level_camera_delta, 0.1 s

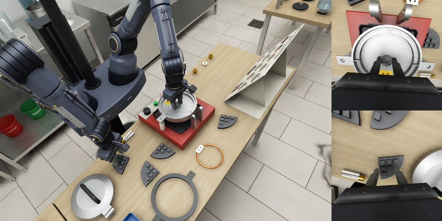R -308 808 403, 1 100 0, -32 0 -95, 46. L -35 731 613, 0 100 0, -67 0 -75, 32. Base. Camera 1692, -9 78 62, 99 12 0

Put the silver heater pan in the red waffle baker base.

R500500500 L500505500500500500468 B500500500
